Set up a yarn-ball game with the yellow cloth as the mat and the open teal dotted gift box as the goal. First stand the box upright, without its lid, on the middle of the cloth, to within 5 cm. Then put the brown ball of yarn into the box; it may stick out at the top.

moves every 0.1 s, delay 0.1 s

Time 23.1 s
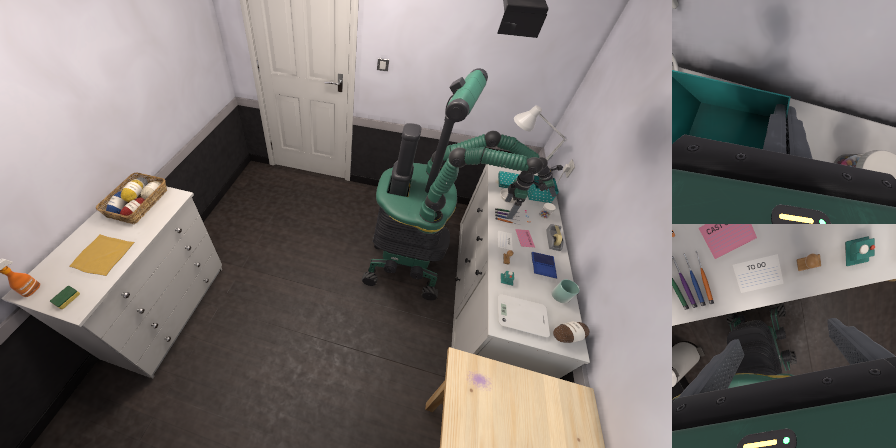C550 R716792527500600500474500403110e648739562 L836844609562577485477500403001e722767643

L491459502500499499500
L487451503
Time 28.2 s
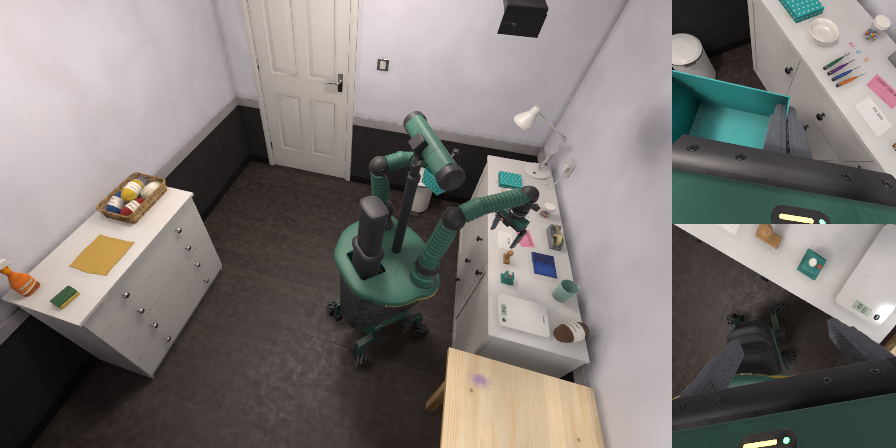C550 R694792480500600500545500411110e620739461 L665793583555576535553500415001e551740542

B493488511
B496495505
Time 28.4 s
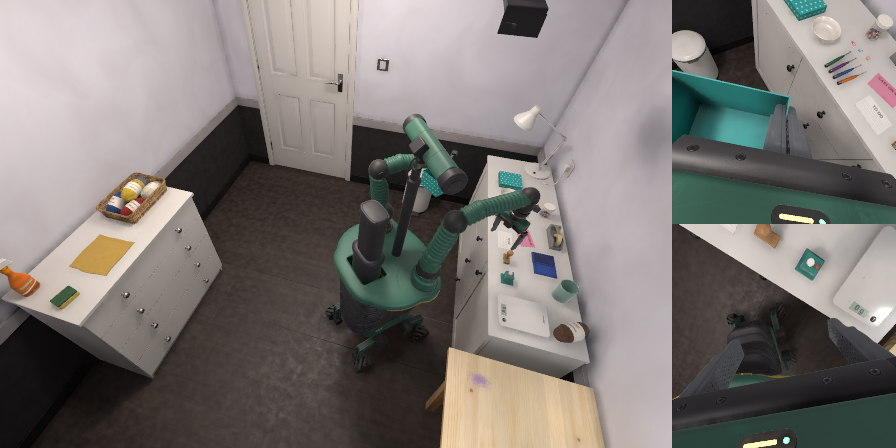C550 R694792479500600500546500411110e620739459 L663793582554576536555500416001e550740538

hold
hold
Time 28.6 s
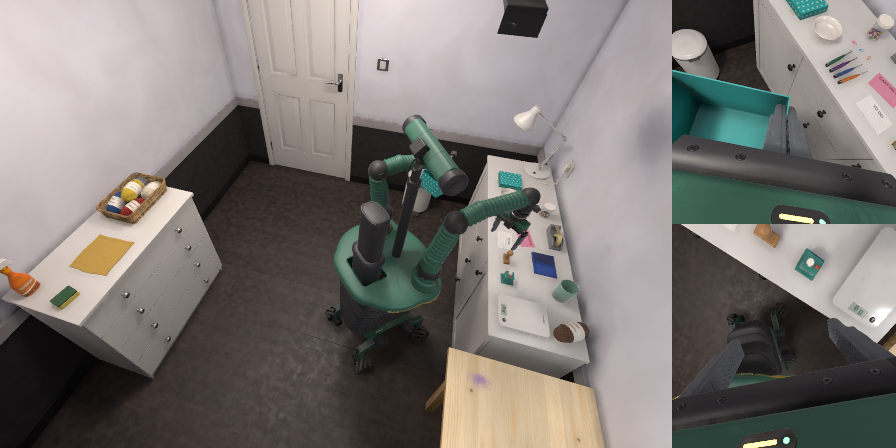C550 R694792479500600500547500412110e620739459 L663793582554576536555500416001e550740537

hold
hold
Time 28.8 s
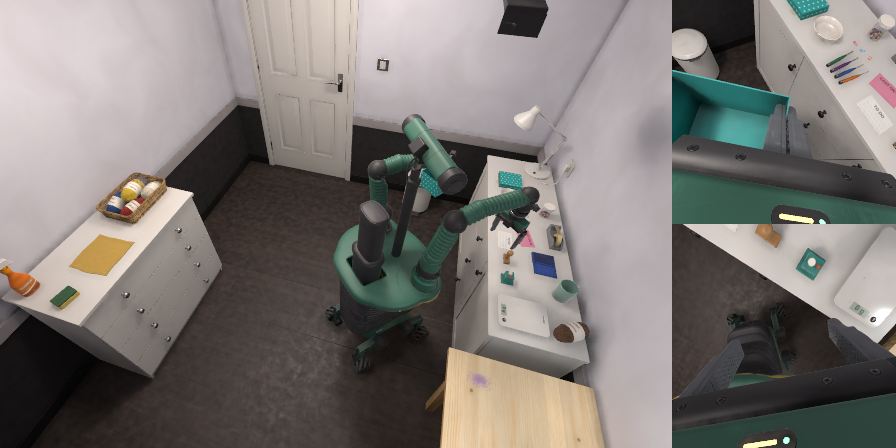C550 R694792480500600500547500412110e620739459 L662794583554576535555500416001e550740538

hold
hold
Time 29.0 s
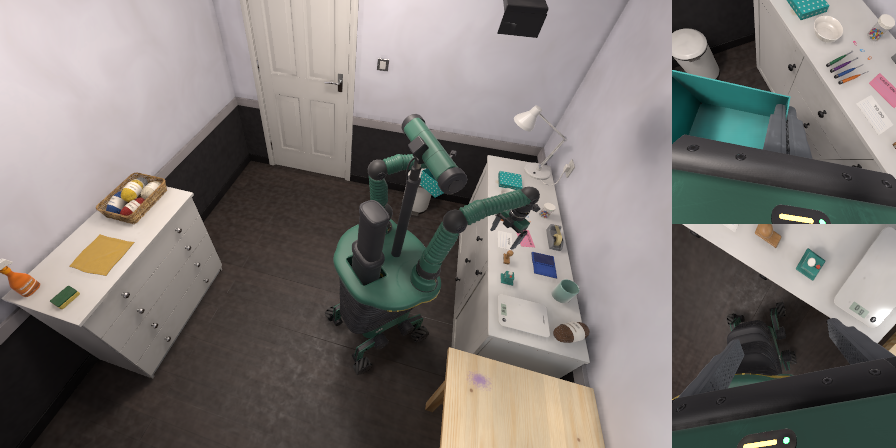C550 R694792479500600500547500412110e620740459 L663793582554576536555500416001e550740538

hold
R504503489501501498494
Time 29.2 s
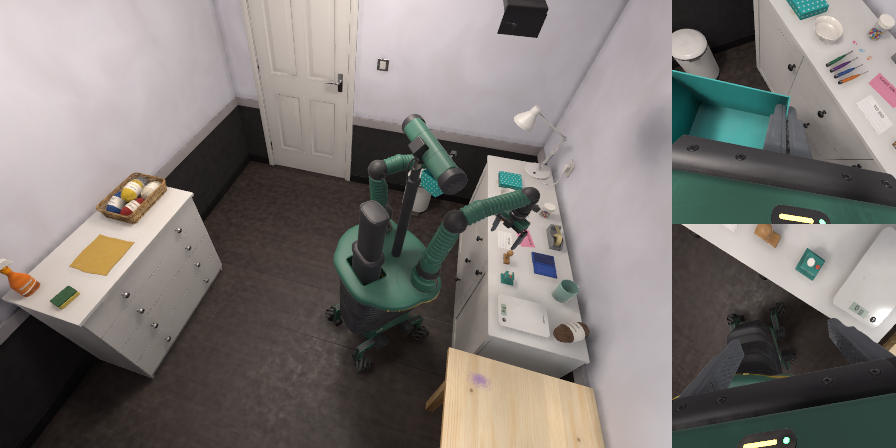C550 R694792479500600500547500412110e620740459 L663794582554576536555500416001e550740538

R511508477502502495500
R517512465502503493500
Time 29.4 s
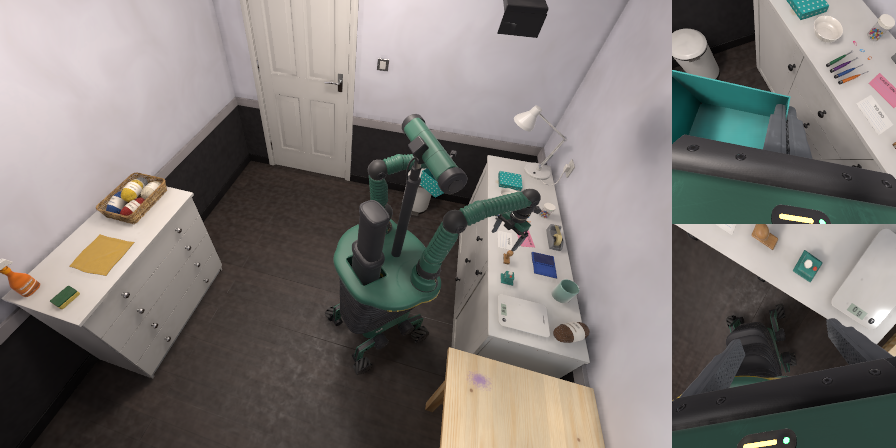C550 R696794475503600502545500411104e619739458 L663794582554576535555500416001e550740538

R521515458502503492500
R523517454503504491500
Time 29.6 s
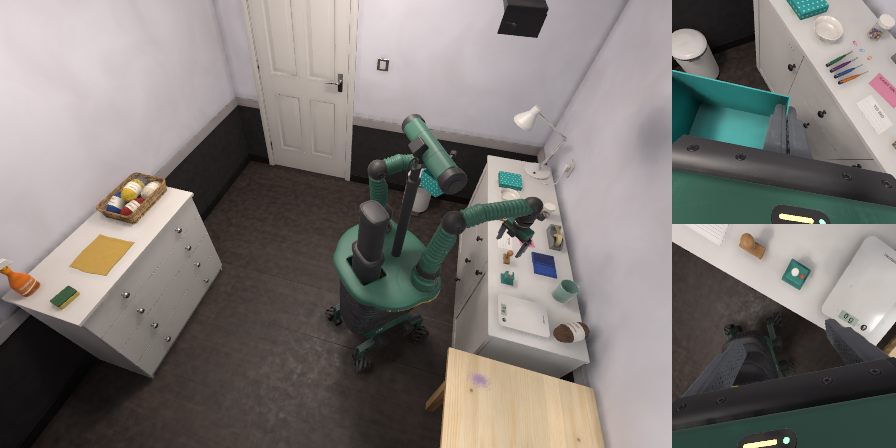C550 R701797466508600503543499410104e618739456 L662793582554576535555500416001e550740538

R524517453503504491500
R523517453503504491500
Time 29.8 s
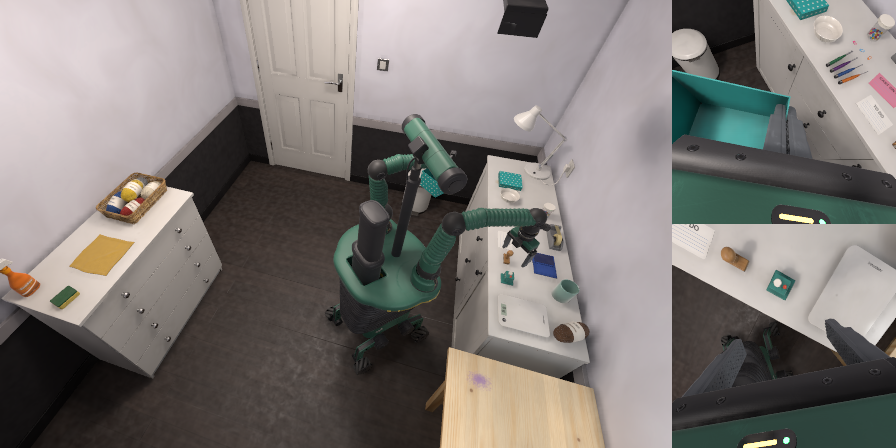C550 R707801456514599506541499409104e619739455 L663793582554576535555500416001e550740538

R523517453502504490500
R524517453502504490500
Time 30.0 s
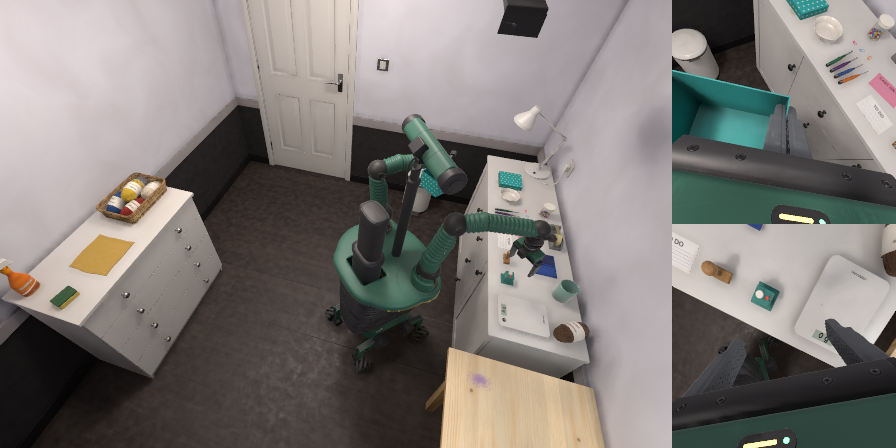C550 R712806446521598507538499407104e621739455 L663793582554576535555500416001e550740538

R524517453502504490500
R524517453503505490500
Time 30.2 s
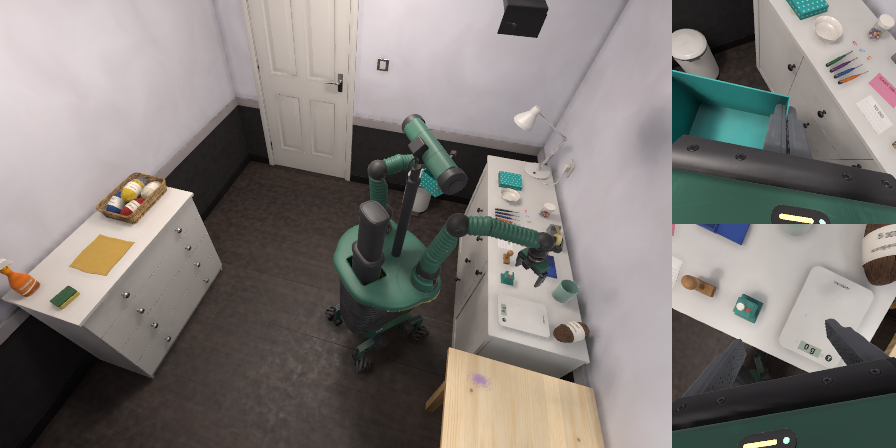C550 R717810436527596509535498406104e624740454 L663793582554576535555500416001e550740538

R523516453503505490500
R524516453502504490500
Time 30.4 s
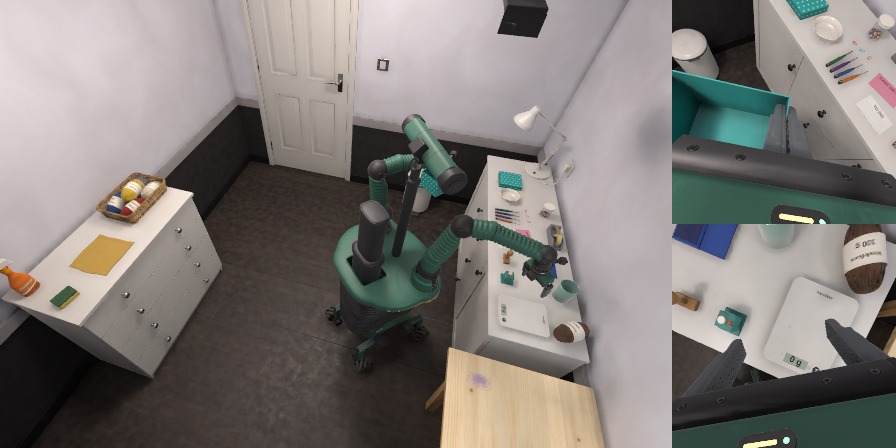C550 R723814426534594510532499405104e630741453 L663793582554576535555500416001e550740538

R524516453502504490500
R524516453503504490500
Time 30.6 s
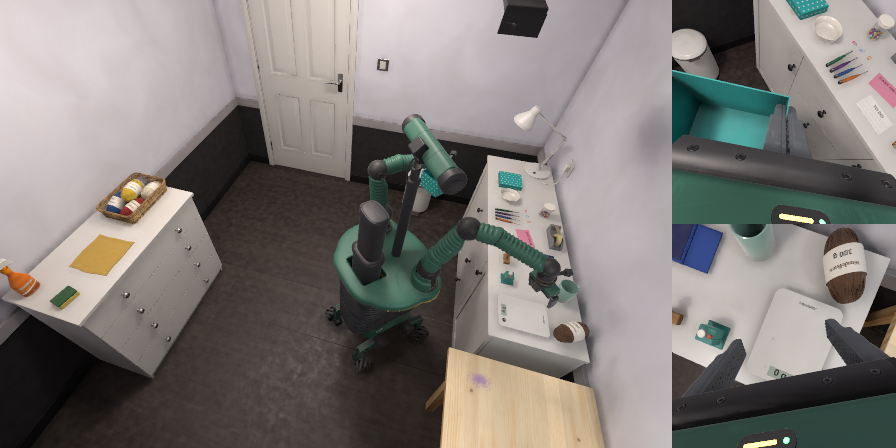C550 R728817417540591511529499404104e636743451 L663793582554576535555500416001e550740538

R524516453503504490500
R523516454502504490500
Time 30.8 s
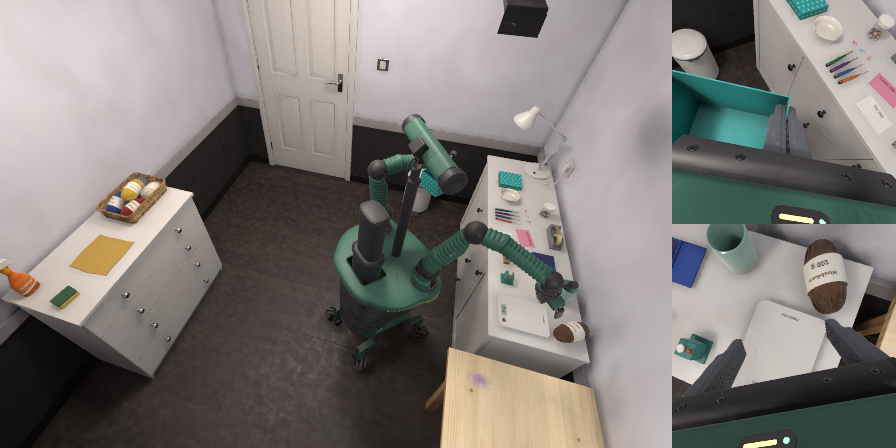C550 R734821406546588512527500404104e643746447 L663793582554576535555500416001e550740538

R522515458502504491500
R517511467502504492500
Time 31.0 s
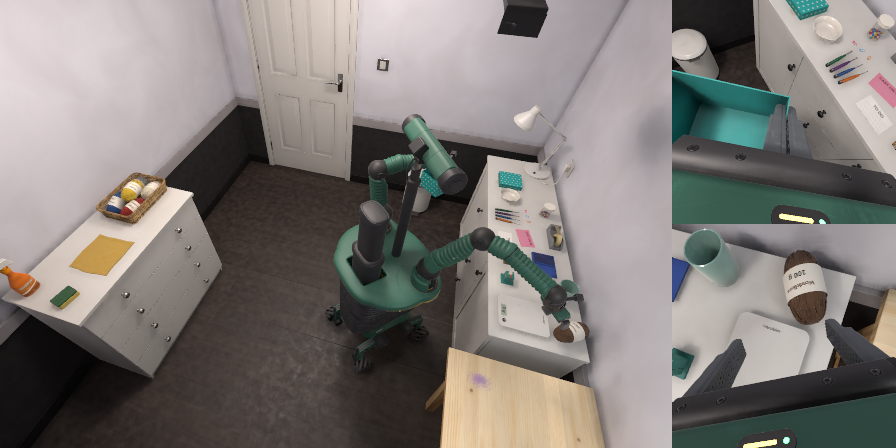C550 R739825397551585513524500403104e649750442 L663793582554576536555500416001e550740538

R512507476501503494500
R506501488
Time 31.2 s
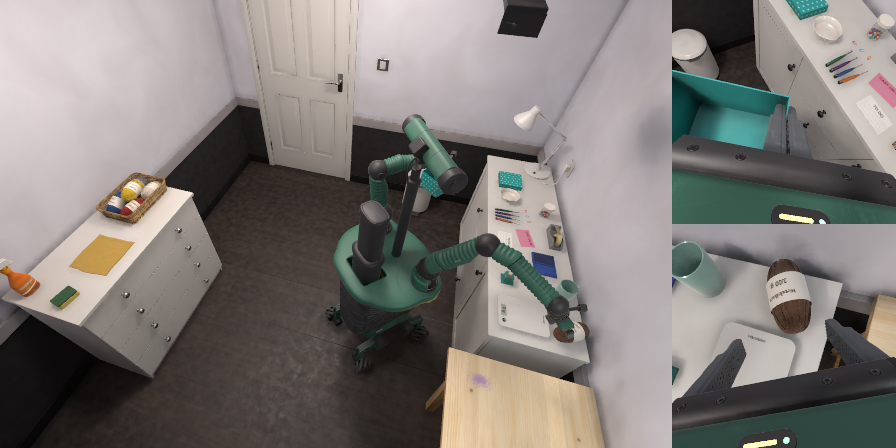C550 R742827392555583512522500402104e651753438 L663793582554576536555500416001e550740538

hold
hold
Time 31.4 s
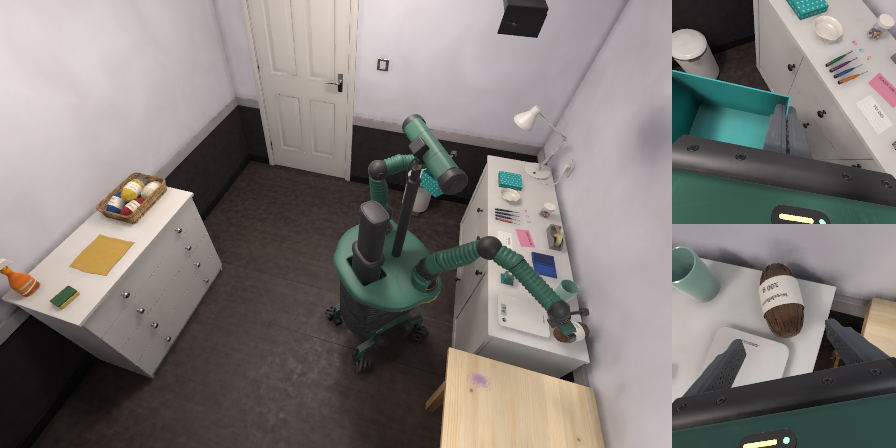C550 R742828390556582512521500402104e652753438 L663793582554576536555500416001e550740538

R499498501500500499500
hold
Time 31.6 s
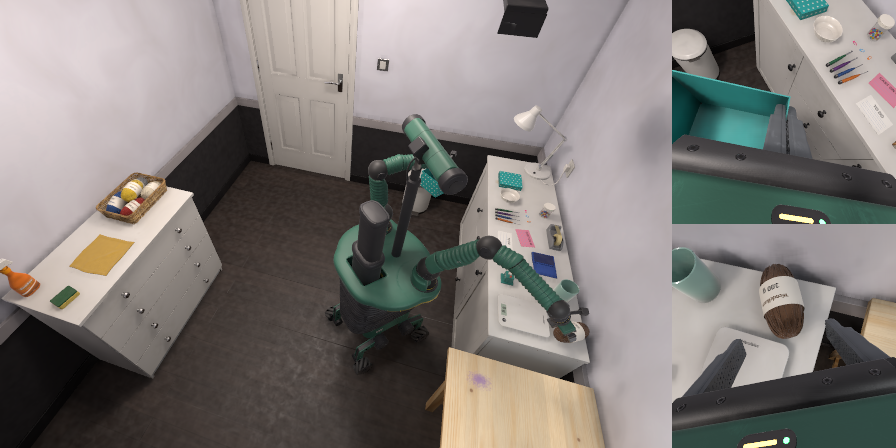C550 R742827391556582512521500402104e652753438 L663793582554576536555500416001e550740538

hold
hold
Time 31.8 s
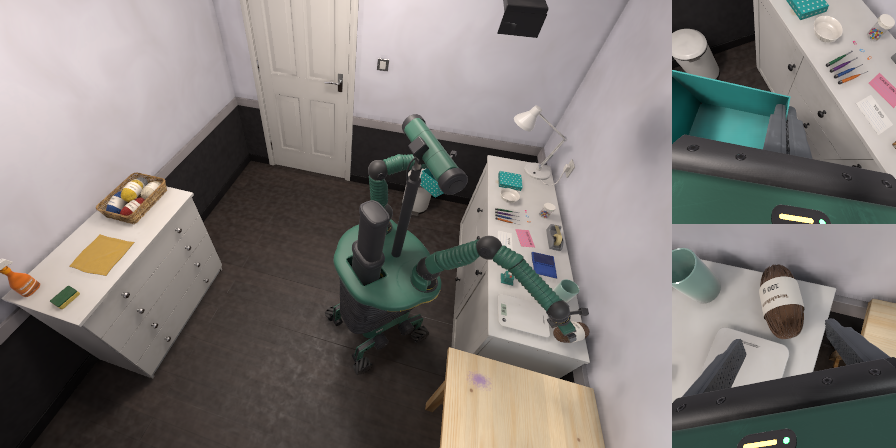C550 R742828391556582512521500402104e652753438 L663793582554576536555500416001e550740538

hold
R498497501
R498496501
R498496501
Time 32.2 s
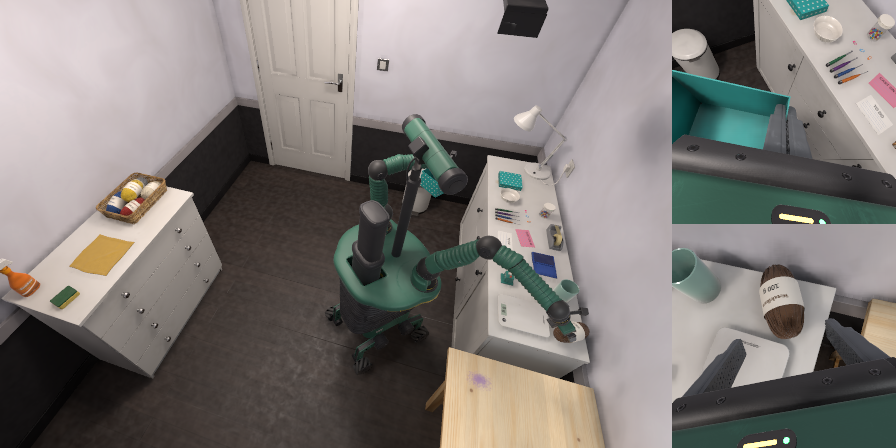C550 R742827391556582512521500402104e651753438 L663793582554576536555500416001e550740538

hold
hold
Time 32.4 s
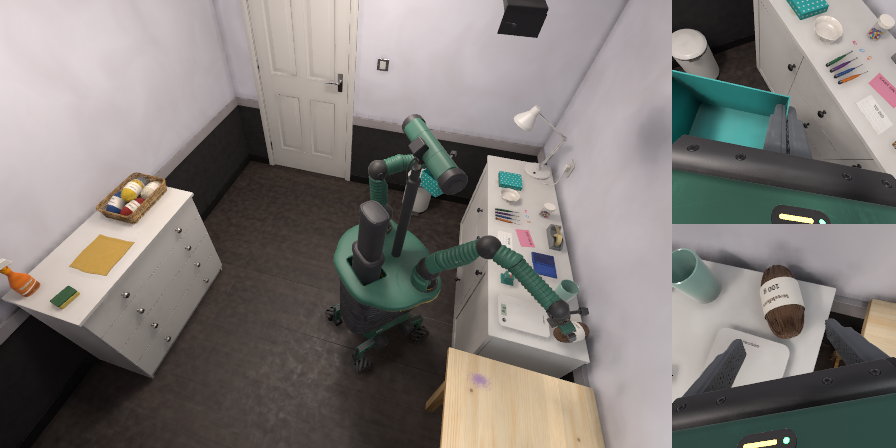C550 R742827391556582512521500402104e651753438 L663793582554576536555500416001e550740538

R505507502
R511517503500499500500
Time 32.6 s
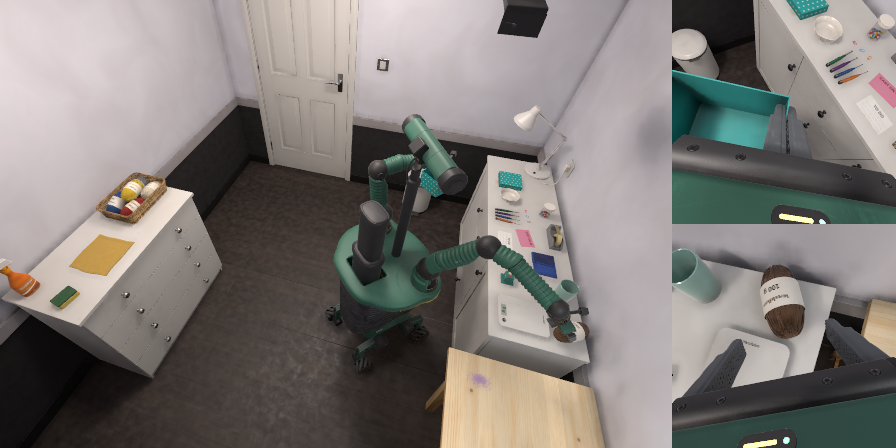C550 R743828391556582512521500402104e652753438 L662793582554576536555500416001e550740538

R517527504
R521533505500499500500
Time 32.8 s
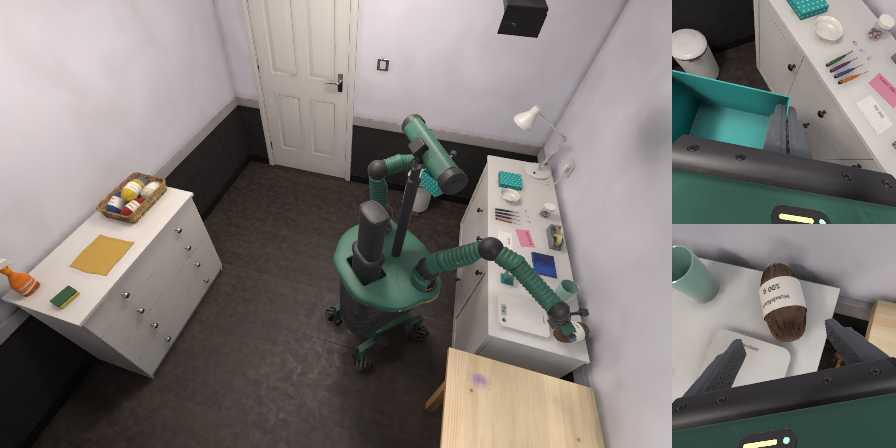C550 R747834392556582513522500403104e656756437 L663793582554576536555500416001e550740538

R522534505500498500500
R520531505
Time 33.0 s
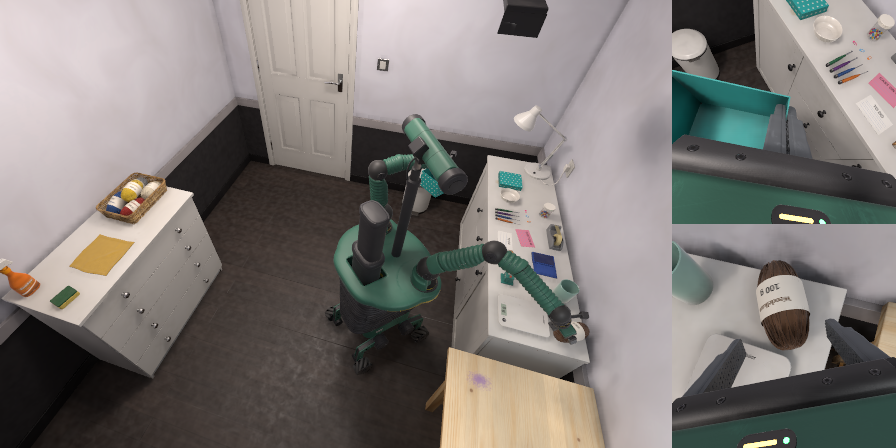C550 R752842393555582514524501403104e660761435 L663793582554576536555500416001e550740538

R516524504
R512518504
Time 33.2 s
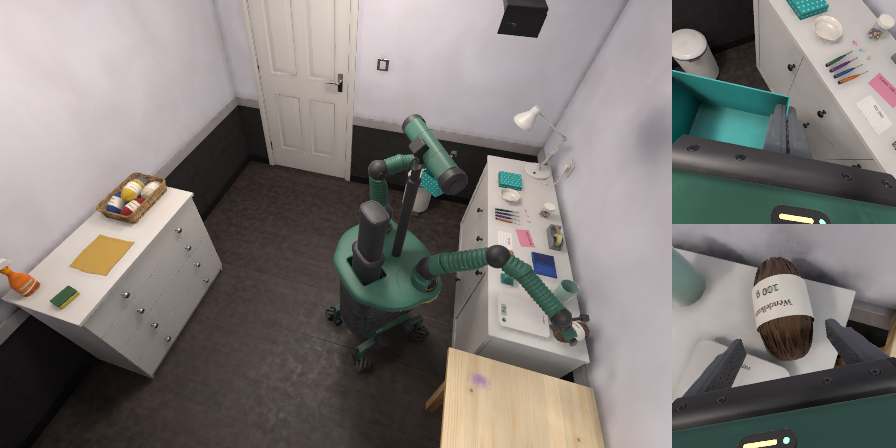C550 R756848394555582514524501403104e664764434 L663793582554576536555500416001e550740538

R508512503
R506509502499500499460
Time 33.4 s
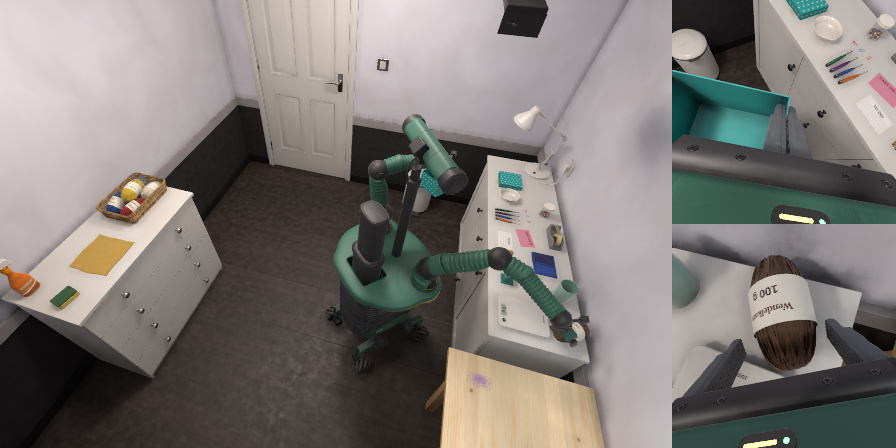C550 R758852395555582514524501403104e665766433 L663793582554576536555500416001e550740538

R504505501499500499460e506506501
R502502501500500500460e505505502
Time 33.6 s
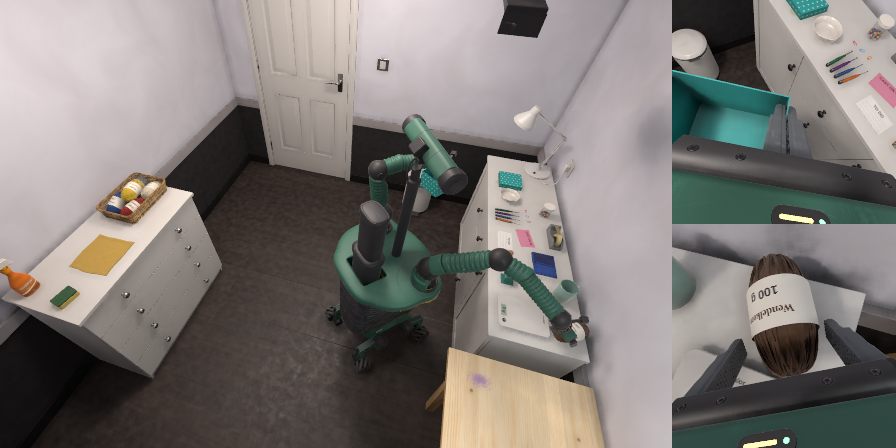C550 R759853395556582514524500403087e667767434 L663793582554576536555500416001e550740538

R500500501500500500460
R499499501500500500490
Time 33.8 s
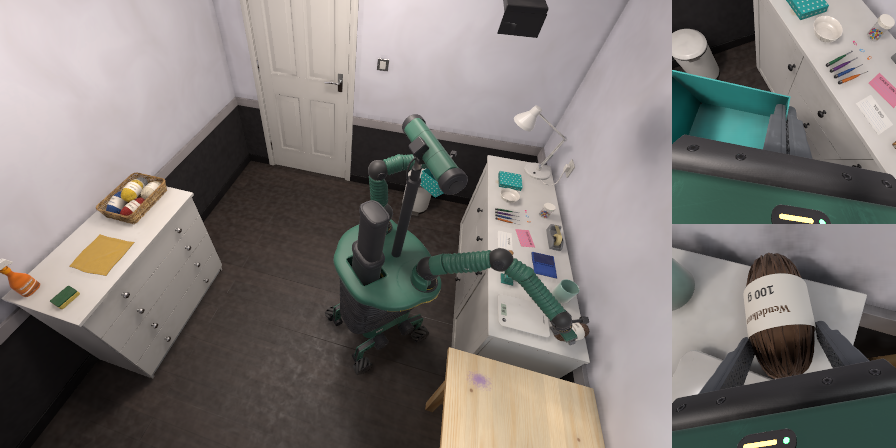C550 R759853395555582514524500403073e667768434 L663793582554576536555500416001e550740538

R499499501500500500490
R499498501500500500490
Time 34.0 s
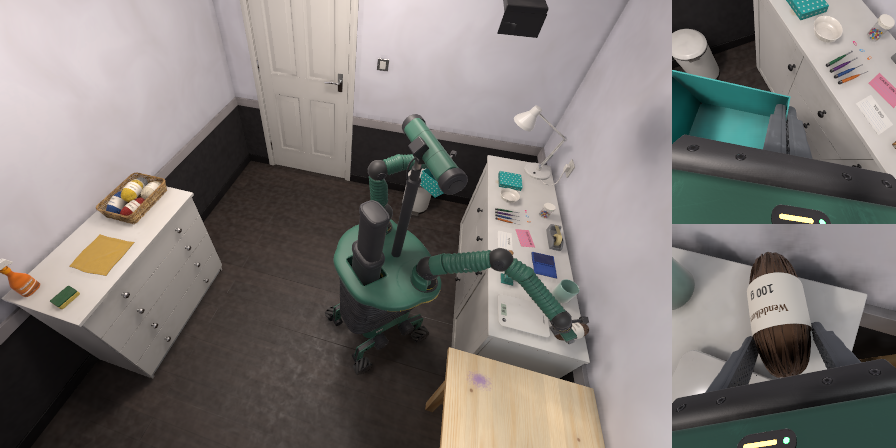C550 R759854395555582514524500403069e667768434 L663793582554576536555500416001e550740538

R499498501500500500490
R499498500500500500490
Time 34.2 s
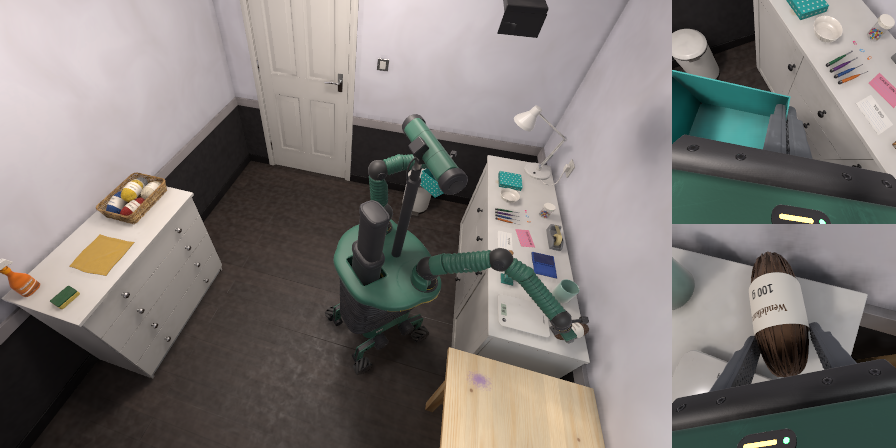C550 R759854395555582514524500403062e667768434 L663793582554576536555500416001e550740538

R499498500500500499490
R499498500500500499490
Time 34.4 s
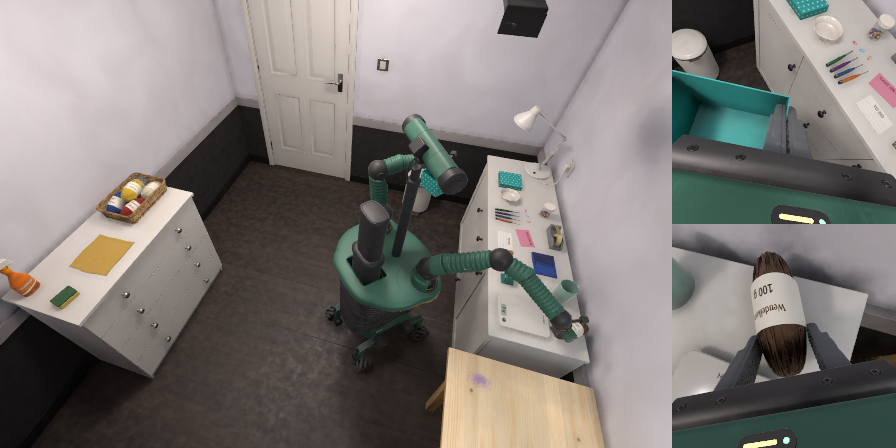C550 R759854395556582514524500403056e667768434 L663793582554576536555500416001e550740538

R499498500500500500490
R499498500500500500490
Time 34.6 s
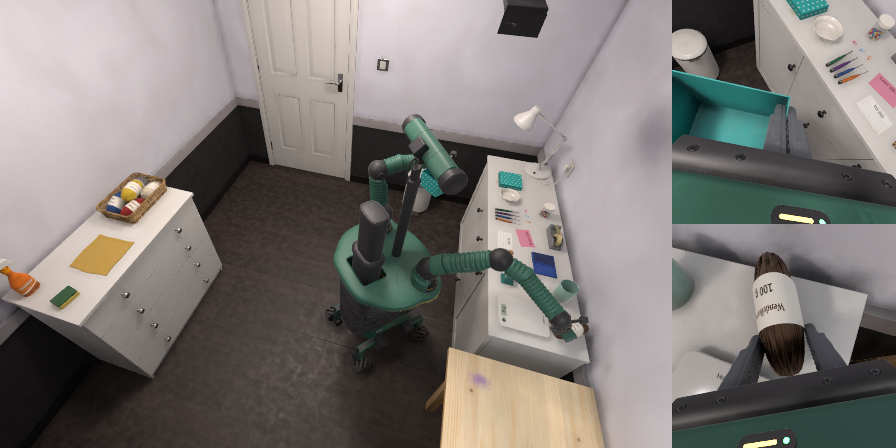C550 R759854395556582514524500403051e667768434 L663793582554576536555500416001e550740538

R499498500500500500490
R499498500500500500490
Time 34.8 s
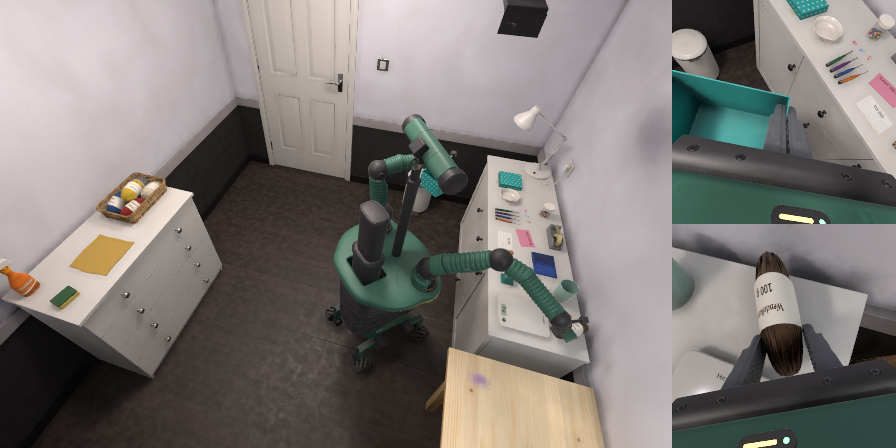C550 R759854395556582514524500403047e667768434 L663793582554576536555500416001e550740538

R498491501500500500490
R498478503500500500490
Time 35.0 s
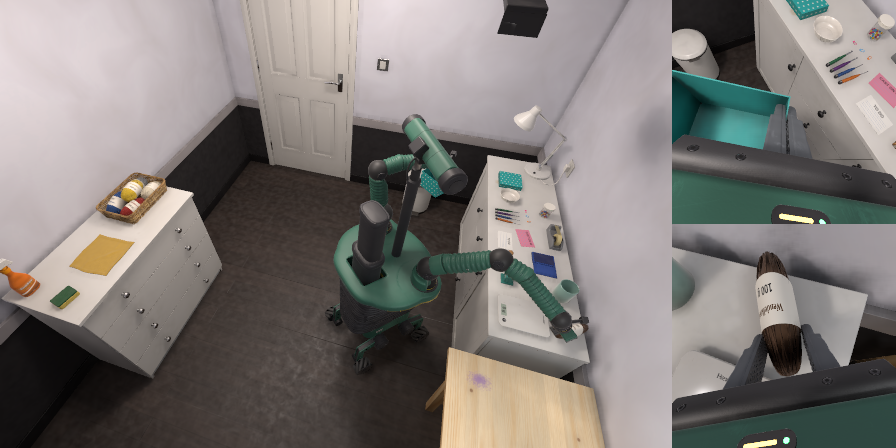C550 R759853395555582514524500403044e667767434 L663793582554576536555500416001e550740538

R496463507500498500490
R493452512499495500490
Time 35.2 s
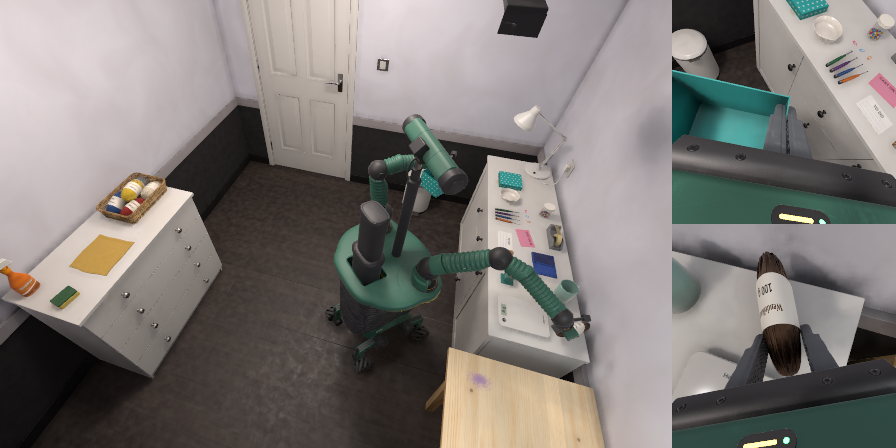C550 R759846396555582515525500403043e665765435 L663793582554576536555500416001e550740538

R491446516499492501490
R489445519500490502500
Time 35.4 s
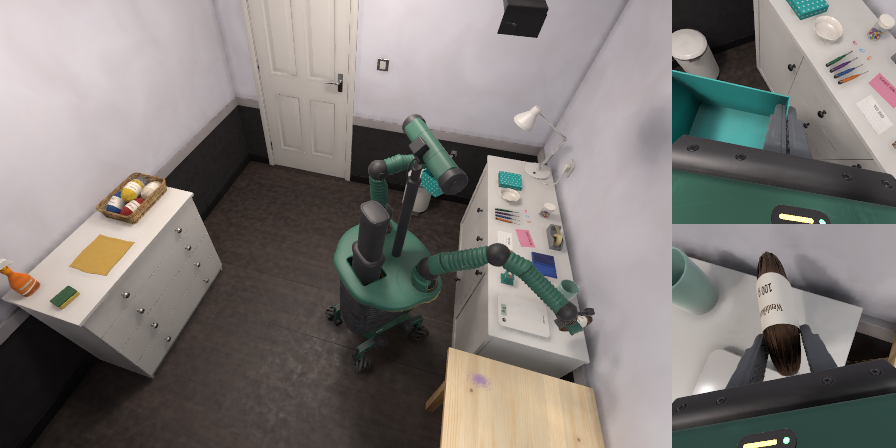C550 R757835399554583517531499405042e662761437 L663793582554576536555500416001e550740538

R486449525500489502500
R483455532499489501500
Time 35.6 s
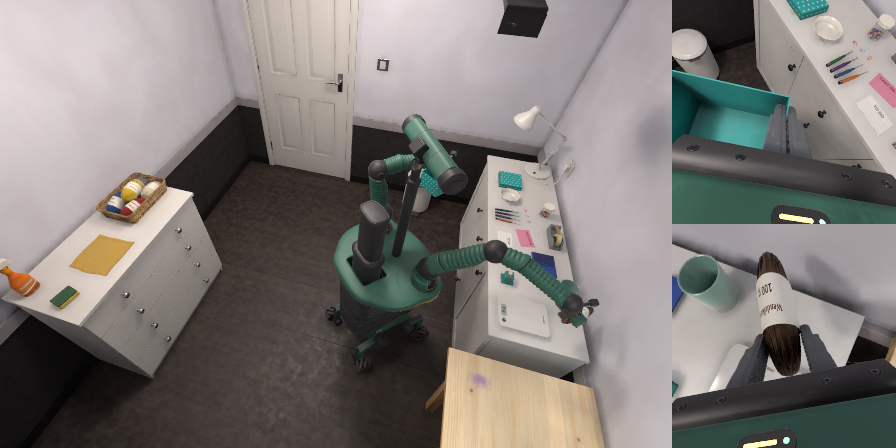C550 R754824404551583521538499408042e658758439 L663793582554576536555500416001e550740538

R480461539499491501500
R477468544500492502500
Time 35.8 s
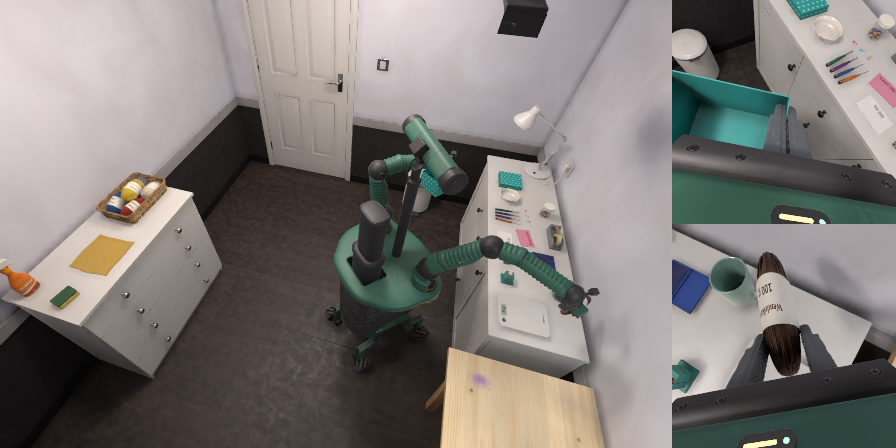C550 R750816412549584523544498410042e653753443 L663793582554576536555500416001e550740538

R475476548500493502500
R474482550500494501500
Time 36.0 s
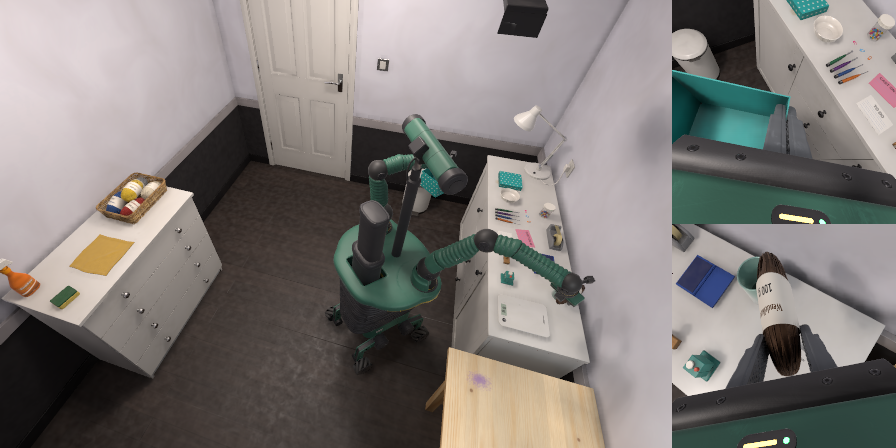C550 R745811422547585525548499412042e647748447 L663793582554576536555500416001e550740538

R473485551500494501500
R472486551500495501500
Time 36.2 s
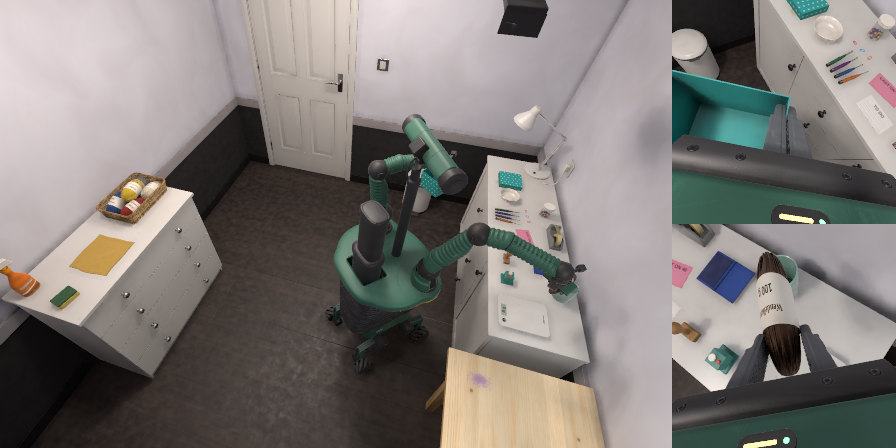C550 R740808432546585526552499414042e639744451 L663793582554576536555500416001e550740538

R472487551500495501500
R473487551500495501500
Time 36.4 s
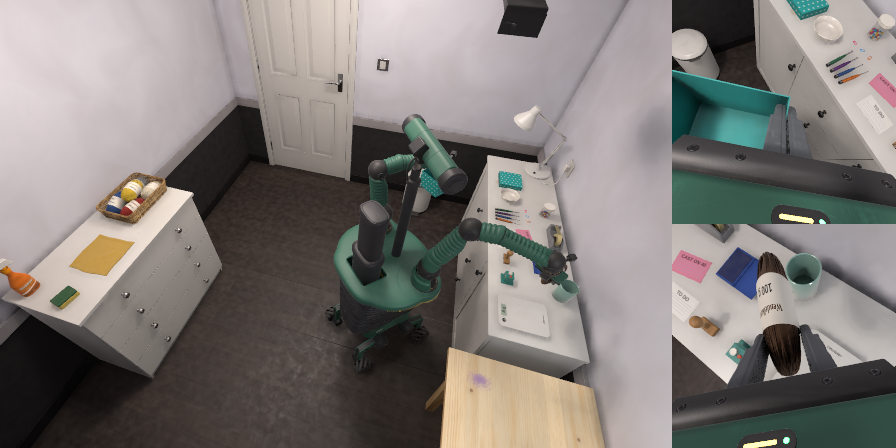C550 R734806443545585528554498416042e630741453 L663793582554576536555500416001e550740538

R473488551501495502500
R473488552501495502500
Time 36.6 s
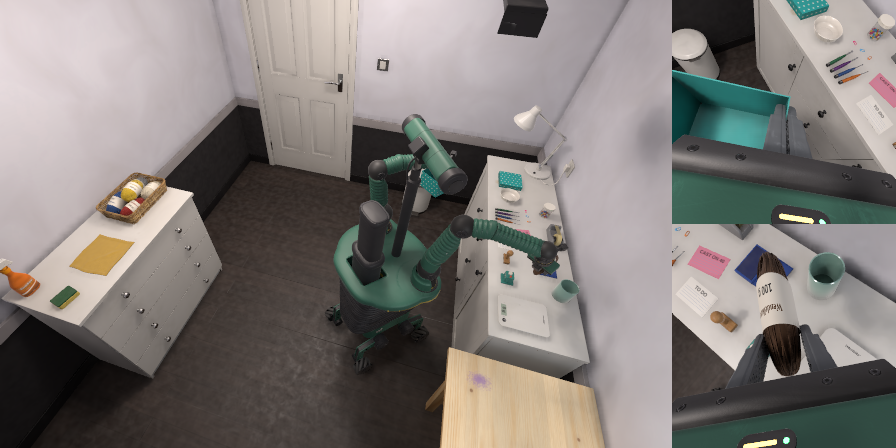C550 R728804453543585529557499418042e623740454 L663793582554576536555500416001e550740538

R473488551500495501500
R473487551500495501500
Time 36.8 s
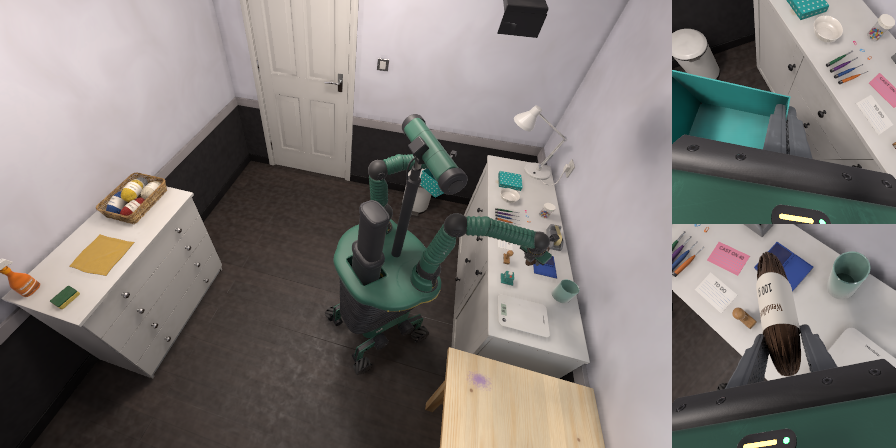C550 R723802464542586530560499420042e617739454 L663793582554576536555500416001e550740538

R473487550500495501500
R473487550500496501500
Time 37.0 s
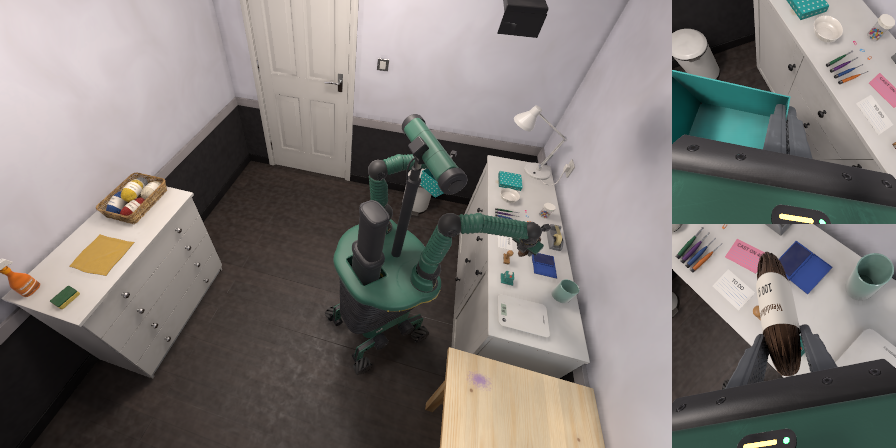C550 R717799475540586531562499422042e611739454 L663793582554576536555500416001e550740538

R474488549500496501500
R474488548500495501500
